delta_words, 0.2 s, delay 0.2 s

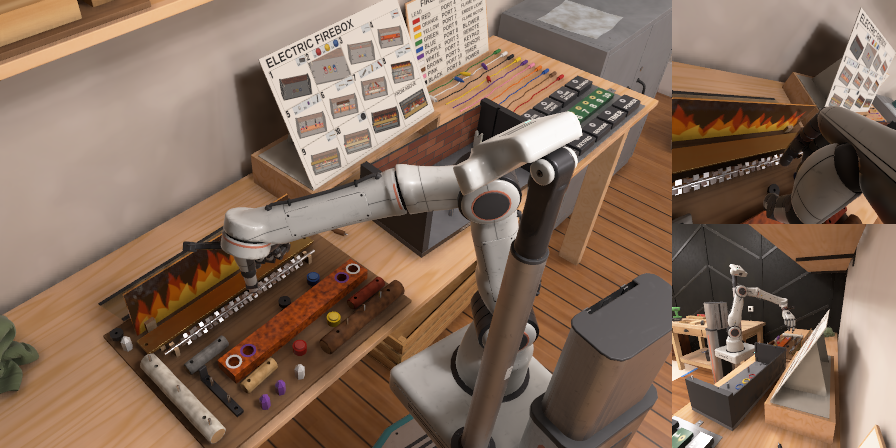R -177 1033 953, -1 100 2, 2 -2 100, 28, tips 21 32 177, 22 100 178, 9 62 105, -14 58 94, -31 56 85. Base. Camera 1199, 0 68 73, 100 0 0

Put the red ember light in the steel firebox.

R right 64 down 44 near 62 tipnear 1 cw 9 tipright 1 close 9t501509499i501492499m500500499r500500498l501500498
